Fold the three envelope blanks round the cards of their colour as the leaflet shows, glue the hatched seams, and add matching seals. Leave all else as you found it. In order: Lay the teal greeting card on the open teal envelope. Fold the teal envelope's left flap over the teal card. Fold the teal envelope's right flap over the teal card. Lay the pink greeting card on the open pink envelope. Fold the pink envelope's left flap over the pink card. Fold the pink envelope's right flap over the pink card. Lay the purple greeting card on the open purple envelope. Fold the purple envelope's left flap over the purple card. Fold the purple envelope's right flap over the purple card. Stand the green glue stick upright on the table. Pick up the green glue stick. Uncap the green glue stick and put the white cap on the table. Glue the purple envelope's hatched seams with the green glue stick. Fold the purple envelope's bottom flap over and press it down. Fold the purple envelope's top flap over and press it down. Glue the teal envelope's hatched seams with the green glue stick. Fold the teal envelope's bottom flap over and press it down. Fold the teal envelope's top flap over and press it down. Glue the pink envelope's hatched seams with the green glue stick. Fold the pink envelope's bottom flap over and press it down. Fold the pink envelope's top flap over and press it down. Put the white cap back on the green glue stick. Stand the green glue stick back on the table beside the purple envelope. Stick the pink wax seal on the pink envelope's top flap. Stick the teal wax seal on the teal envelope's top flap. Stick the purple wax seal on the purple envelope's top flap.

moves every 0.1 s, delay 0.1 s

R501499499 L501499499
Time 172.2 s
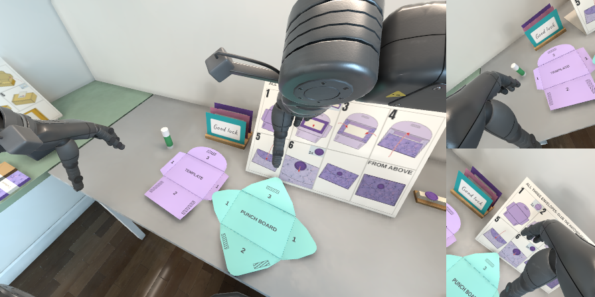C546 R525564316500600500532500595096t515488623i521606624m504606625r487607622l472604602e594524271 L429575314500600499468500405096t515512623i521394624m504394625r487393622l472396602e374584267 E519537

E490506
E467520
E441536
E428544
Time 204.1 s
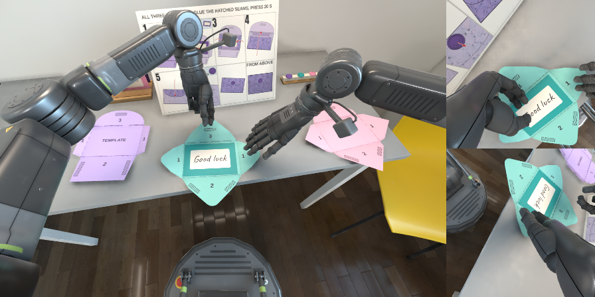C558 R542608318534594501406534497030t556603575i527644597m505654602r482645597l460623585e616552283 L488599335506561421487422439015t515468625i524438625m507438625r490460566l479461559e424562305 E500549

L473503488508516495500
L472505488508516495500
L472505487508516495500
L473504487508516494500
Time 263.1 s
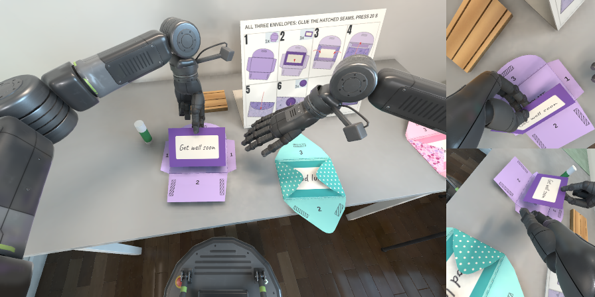C558 R542607318517598500402517502030t556603575i527644597m504653602r482645597l460623585e620555276 L481605330500559420497420441000t515460624i524448625m506449624r489457556l478458551e418559304 E500549

L499521502490500501500
L499515500493500500500
L499507499
hold
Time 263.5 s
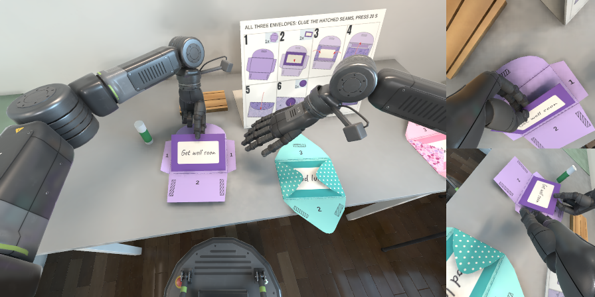C558 R542608318517598500402517502030t556603575i527644597m504653602r482645597l460623585e620555276 L481613331500547412498412453000t515460624i524448625m506449624r489457556l478458551e425564305 E500549

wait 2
Lt500495499i499503499m500502499
Lt501500500i500501500m500501500
Lt500501500i500499500m500499500
Lt500502500i500498500m500498500
Lt500502500i500497500m500497500
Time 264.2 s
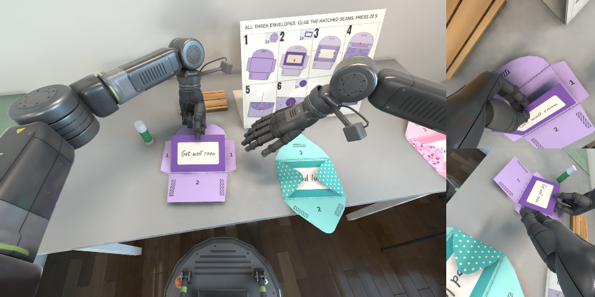C558 R542608318517598500402517502030t556603575i527644597m504653602r482645597l460623585e620555276 L481613331500548412498412452000t515462624i524448625m506448625r489457556l478458551e426565305 E500549

Lt500503500i500497500m500497500
Lt500505500i500492500m500492500r500502504l501502502
Ll500501502
R499499499 Lt500503500m500494501r500502507l500501504
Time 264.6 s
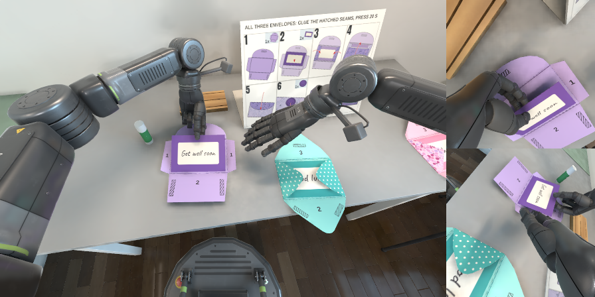C558 R542608318517598500402517502030t556603575i527644597m504653602r482645597l460623585e620555276 L481613331500548412498412452009t515466624i524442625m506442624r490458557l478459552e426565305 E500549

Lt500502500r500500504l500501503
R494499499500500497500 L499495504504500500500i500499500r500500504l501503504
R485499499500500493500 L499489513511500501500l501502503
R478498499500500489500 L498476514514501500500r500500502l501500504
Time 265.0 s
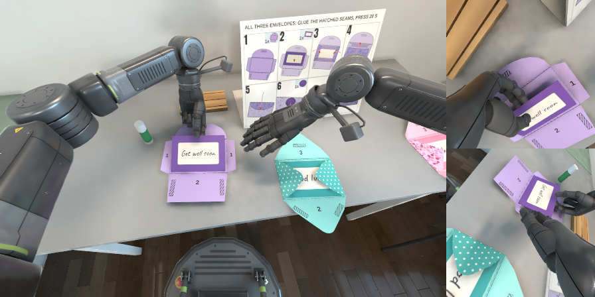C558 R540608318520598500402520502030t556603575i527644597m504653602r482645597l460623585e619555278 L481612333500551414498414449015t515468624i524438625m506438625r490459563l478461556e425564305 E500549

R475499499500500488500 L497460506513502499500r500500502
R481499499500500491500 L491461497511505498500
R490498498 L484479491509511496500r500501501
R498499499501500499500 L478497488507516494500e470499489
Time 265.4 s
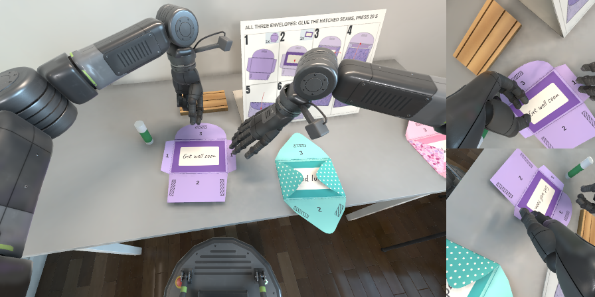C558 R532608317534594499406534502030t556603575i527644597m504653602r482645597l460623585e610553288 L479599335496566425493425434015t515468624i524438625m506438625r490459565l479461560e420556305 E500549

L477504488507517494500
R500499499 L476505488506517494500
L476505488506517493500
L476504488506517493500
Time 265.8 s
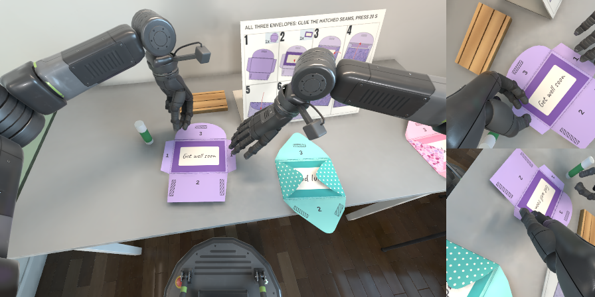C558 R532608318534594500406534502030t556603575i527644597m504653602r482645597l460623585e609553289 L468602331485574435469434432015t515468624i524438625m506438625r490460566l479461560e407557299 E500549

L476504488507517494500
L476504488507517494500
L476504488506517494500
L477504488506517494500
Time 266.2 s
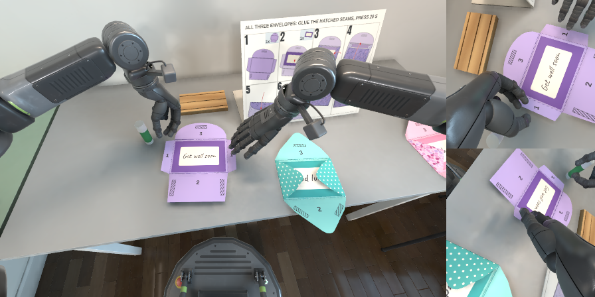C558 R532607318534594500406534502030t556603575i527644597m504653602r482645597l460623585e609553289 L458604327477582448446445436015t515468624i524438625m506438625r490460566l479461560e395560291 E500549

L476505487506517494500
L476505487506517494500
L476504488506517494500
L476504488506517494500
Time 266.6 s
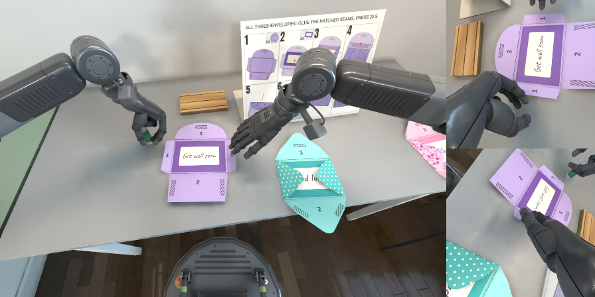C558 R532608318534594500406534502030t556603575i527644597m504653602r482645597l460623585e609553289 L447607322473589463426456448015t515468624i524438625m506438625r490460566l479461560e384562281 E500549

L476504487506517494500e479497472
L476505487506517494500
L475506487506517493500
L476505488506517493500
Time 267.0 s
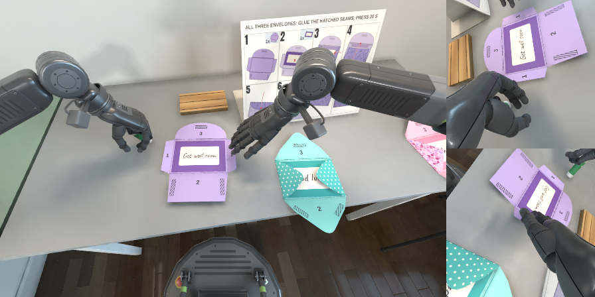C558 R532607318534594500406534502030t556603575i527644597m504653602r482645597l460623585e609553289 L437609318474594478412468466015t515468624i524438625m506438625r490460566l479461560e375561268 E500549

L476505488507517494500
L476505488507517494500
L476505488506517494500
L481503491505513496500
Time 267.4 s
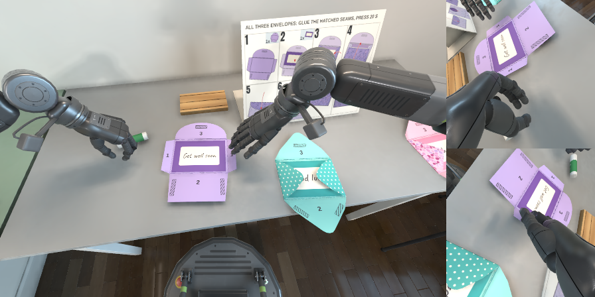C558 R532607318534594500406534502030t556603575i527644597m504653602r482645597l460623585e609553289 L426612313480598494403480487015t515468624i524438625m506438625r490460566l479461560e368560255 E500549

L491501495503507498500
L499499498
hold
hold
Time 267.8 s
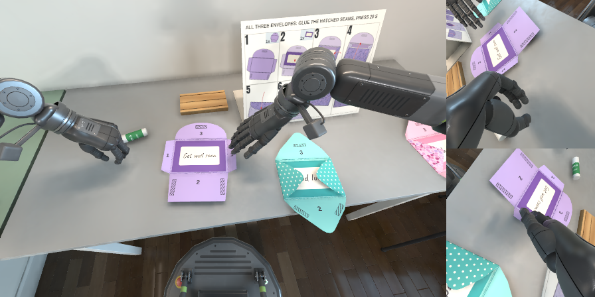C558 R532607318534594500406534502030t556603575i527644597m504653602r482645597l460623585e609553289 L423613312483599500402483495015t515468624i524438625m506438625r490460566l479461560e366559250 E500549

hold
hold
R501499499
L502499499
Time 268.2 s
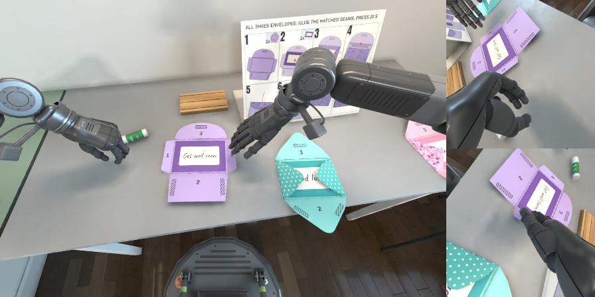C558 R532607318534594500406534502030t556603575i527644597m504653602r482645597l460623585e609553289 L423613312483599499402483495015t515468624i524438625m506438625r490460566l479461560e366559250 E500549

hold
hold
hold
R501499499 Lt503499501i500496501m500499500
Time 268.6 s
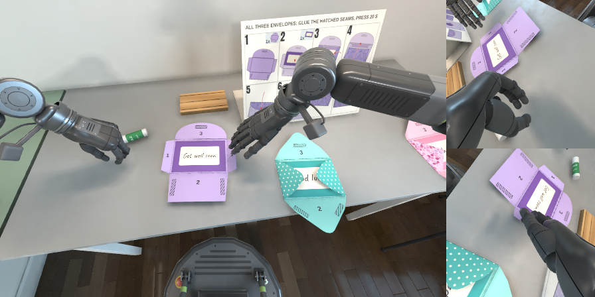C558 R532607318534594500406534502030t556603575i527644597m504653602r482645597l460623585e609553289 L423613312483598499402483495015t515468624i524438625m506438625r490460566l479461560e366559250 E500549

Lt524490498i502481502m501488504r500500502l500501501
Lt544471487i503451494m501457504r499493531l500500513
Lt547454470i503430477m500430492r495454554l493482538
Lt525445458i501443474m498427475r491410538l483441539
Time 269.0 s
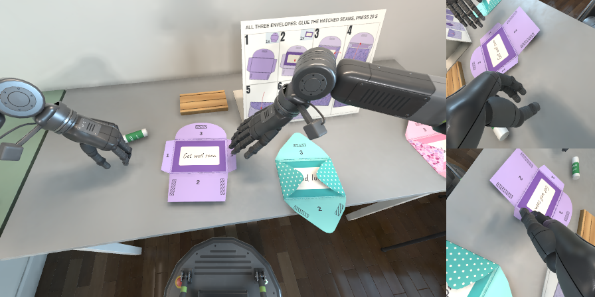C558 R533607318534594500406534502030t556603575i527644597m504653602r482645597l460623585e610553289 L423613312483598499402483495030t549452619i526405625m507411631r489460584l479462567e366559250 E500549

Lt495451460i500468478r494406504l480422515
Lt489471475i499489489m498479484r497442483l486435489
Lt494489490i500495494m499492492r501481488l496469482
Lt496496498r500491491l501490491
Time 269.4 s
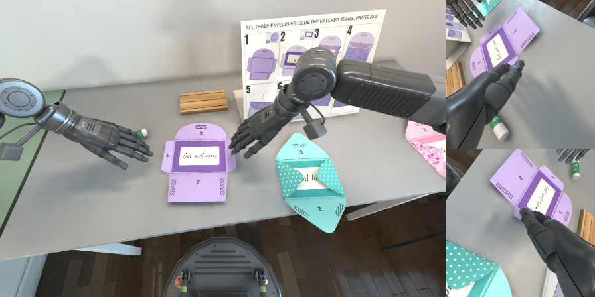C558 R533607318534594500406534502030t556603575i527644597m504653602r482645597l460623585e610553289 L423613312483598499402483495029t559398575i527359599m505349605r483362605l459383591e366559250 E500549

R495504499 L500503500l501497496
R483513499499500500500 L500511500
R477520499 L501517500499500500500l500498498
R483522500e486509510 L503516500l500498498
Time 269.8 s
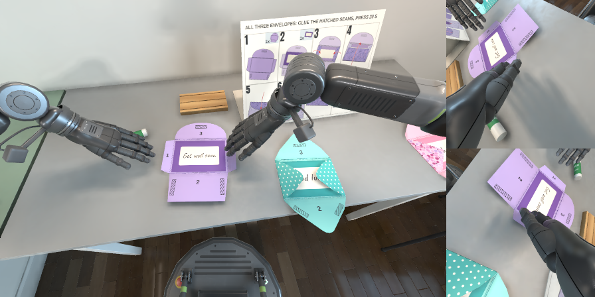C558 R528611318534594499406534502030t556603575i527644597m504653602r482645597l460623585e607554291 L423616312483598499402483495029t556396574i527357597m504347602r482355598l461379588e366559250 E500549

R494519500e495506503 L504512500
R502515498 L504510499l500499498
R505510498 L505507499l499499498
L507503499
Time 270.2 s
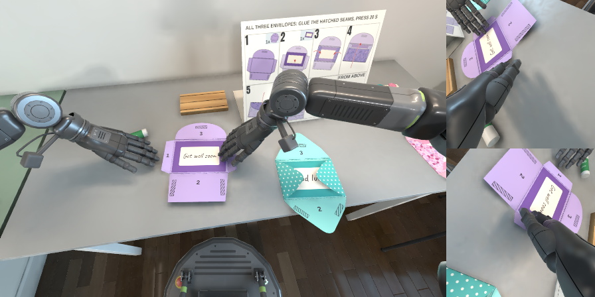C558 R525619318534594499406534502031t556603575i527644597m504655600r482645597l460623585e603558294 L424622312483598498402483495029t555396574i527357597m504347602r482355598l461377586e367562251 E500549

Rm500498502 L508500500l500499499
Rm500498503 L506499500
L504499500l500498498
Rm500496506 Lm500499499l499498498
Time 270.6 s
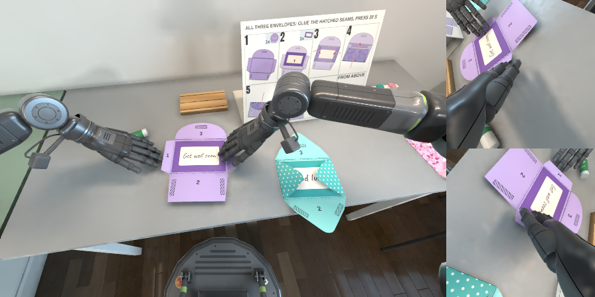C558 R525620318532595500405532502032t556603575i527644597m504656598r482645597l460623585e605559293 L427623313483599498402483495029t555396574i527357597m505348603r482355598l460377586e368563253 E500549

L502498499
L502496499
Rm500495506 L503494499m500497497l500501500
L504493499l500501501
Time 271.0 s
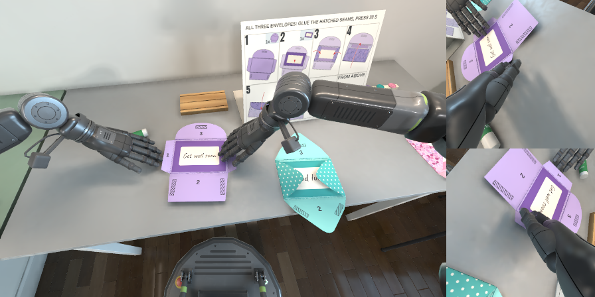C558 R525619318532595500405532502031t556603575i527644597m504656600r482645597l460623585e605559293 L427622313483599499402483495029t555396574i527357597m504348603r482355598l460376584e368562253 E500549

L505492500500500501500
Rm500495505 L506490500500500503500
L509490500500500505500m500501501
Rm500495505 L514492500500500506500
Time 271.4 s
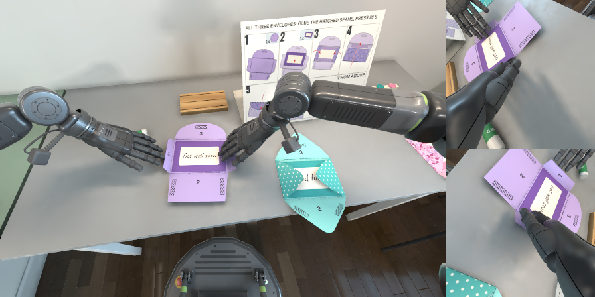C558 R525619318532595500405532502031t556603575i527644597m504655600r482645597l460623585e605559293 L429619313480598499402480495030t555396574i527357597m505346601r482355598l460377585e368562254 E500549

L516495499500500507500
Rm500494506 L517496499500500507500
L513497499500500506500
L507499500500500505500e505498511
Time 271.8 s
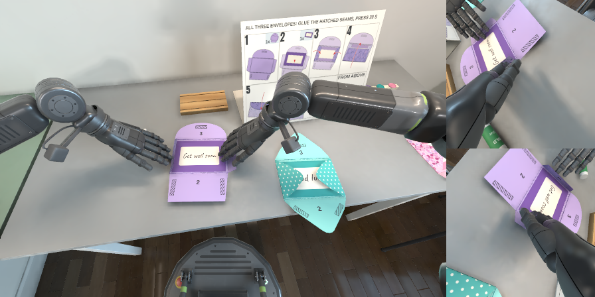C558 R525619318532595500405532502031t556603575i527644597m504655600r482645597l460623585e605559293 L435617313471596498405471495029t555396574i527357597m504347602r482355598l460377585e371564261 E500549

L501500500500500504500
Rm500494507 L499501499
L499503499
L498506499
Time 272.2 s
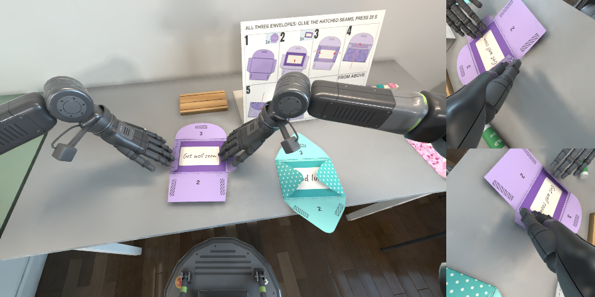C558 R525619318532595500405532502031t556603575i527644597m504655600r482645597l460623585e605559293 L435618313466594498406466495029t555396574i527357597m504346602r482355598l460377585e372563264 E500549

L497506499
Rm500494508 L498504499
Rm500493508
L500501499m500504504
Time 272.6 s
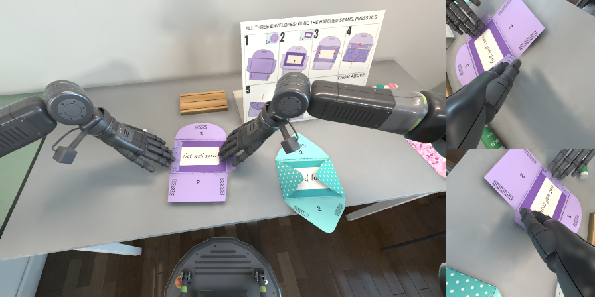C558 R525619318532595500405532502031t556603575i527644597m504655600r482645597l460623585e605559293 L435619313468595499405468495031t555396574i527357597m504344599r482355598l460377585e372564263 E500549

Rm500492508 L500501499499500502500
Lm500505505
Lm500503504
R501500499 Lm500504505
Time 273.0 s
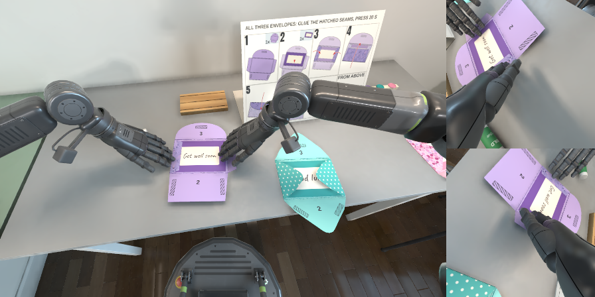C558 R525619318532595500405532502031t556603575i527644597m504654601r482645597l460623585e605559293 L435619313468595498405468495030t555396574i527357597m504344599r482355598l460377585e372564263 E500549

R496495499m500493508
R494489499m500493508 Lm500505506
R496484499
R507484499500500501500m501500500 Lm500505507
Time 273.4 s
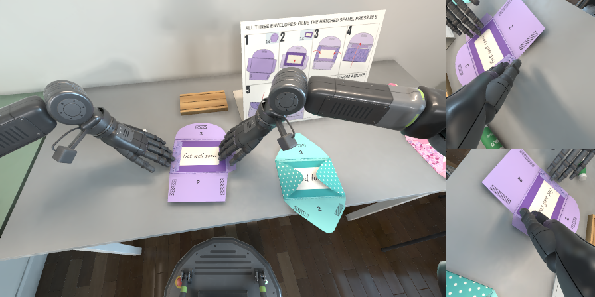C558 R523616318533594499406533502028t556603575i527644597m504648608r482645597l460623585e603558294 L435619313468595498405468495030t555396574i527357597m505344599r482355598l460377585e372564263 E500549

R527490499500500506500m500505495 Lm500506507
R543501500500500509500m500506493 Lm500507508
R545512500500500511500 Lm499508508
R534520500500500509500
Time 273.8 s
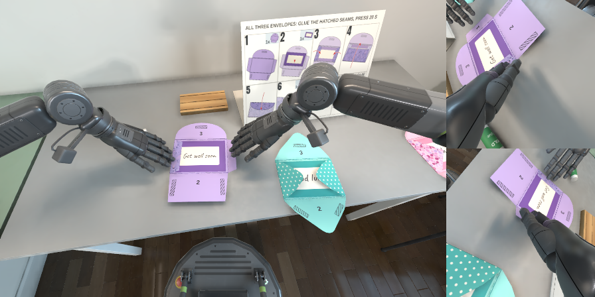C558 R535614318524597499403524502030t556603575i527644597m504652604r482645597l460623585e612558286 L435619313468595498405468495030t555396574i527357597m504345600r482355598l460377585e372564263 E500549

R515522500500500505500 Lm500507507
R499518500e500505499 Lm500506507
R492509499 Lm500507508
R492501499 Lm500507508
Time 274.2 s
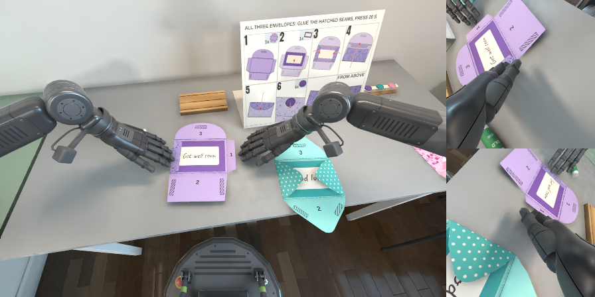C558 R540623318517598499402517502030t556603575i527644597m504653602r482645597l460623585e619562278 L435619313468595498405468495030t555396574i527357597m504346601r482355598l460377585e372564263 E500549

R494500499
R496500499
hold
R499498499500500500500
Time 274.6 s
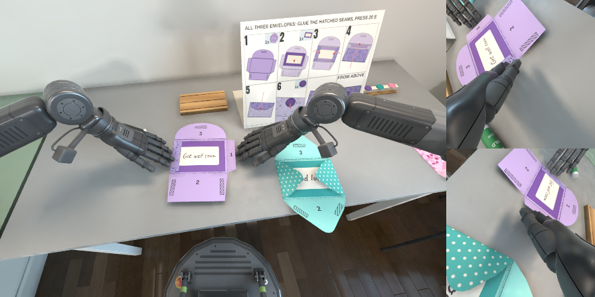C558 R538623318517599499402517502030t556603575i527644597m504653602r482645597l460623585e618562280 L435619313468595498405468495029t555396574i527357597m504346602r482355598l460377585e372564263 E500549

R498496499
R498494499 Lm500507508
R497493500
R495492499500500499500
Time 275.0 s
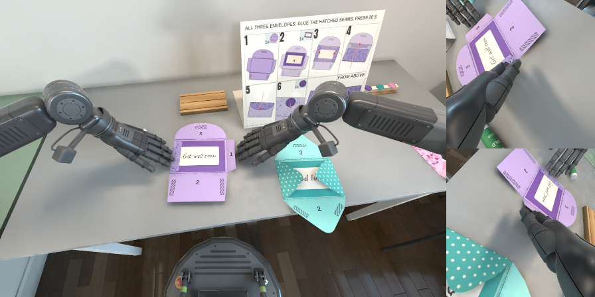C558 R537622318517599499401517502030t556603575i527644597m504652603r482645597l460623585e618562280 L435619313469595498405469495030t555396574i527357597m504346602r482355598l460377585e372564263 E500549

R493491499500500497500 Lm500506506
R491491499500500495500m500501499
R487493500500500494500
R485495499500500493500 Lm500508507
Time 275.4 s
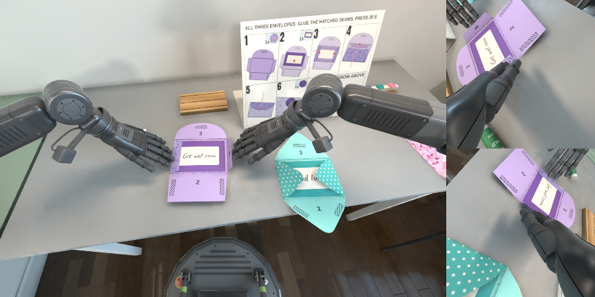C558 R534618318522598499402522502030t556603575i527644597m504653602r482645597l460623585e615560283 L435619313469595498405469495030t555396574i527357597m504346601r482355598l460377585e372564263 E500549

R484496499500500493500 Lm500508508
R487498499500500494500
R494499499500500494500 Lm500509509
R500500499500500496500
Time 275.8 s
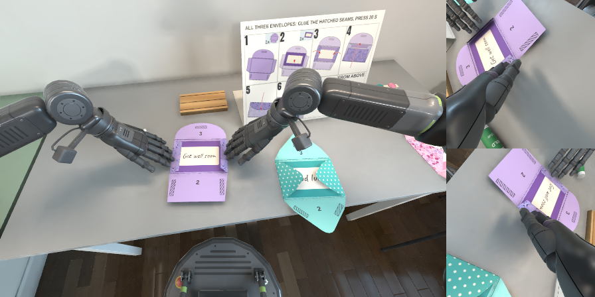C558 R529617318531595499405531502030t556603575i527644597m504653602r482645597l460623585e608559290 L435619313469595498405469495029t555396574i527357597m504346601r482355598l460377585e372564263 E500549

R502501500500500498500
R502503500 Lm500509509
R504506499 Lm500508509
R505510499 L498504499
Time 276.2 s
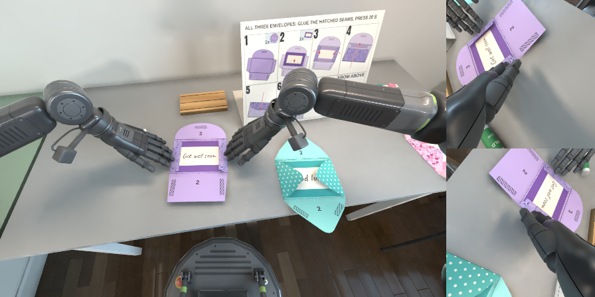C558 R529618318534594499406534502031t556603575i527644597m504655600r482645597l460623585e606558291 L435619313469595498405469495029t555396574i527357597m504347602r482355598l460377585e372564263 E500549

R503512499 L498509499m500509509
R502513499m500497504e499502501 L498512499
Rm500497504 Lm499509509
R500509499m500496505 L498510499m499509510
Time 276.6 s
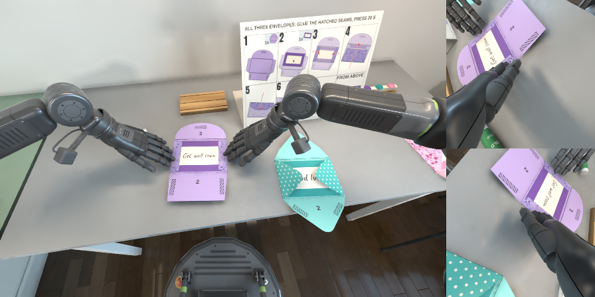C558 R530621319530595500405530502033t556603575i527644597m505658596r482645597l460623585e608560290 L435620314471596499405471495029t555396574i527357597m505346601r482355598l460377585e371564263 E500549

Rm500495507 Lm499510510
Lm499510510
R500507499m500494508 Lm499510510
Rm499492510 Lm499510511
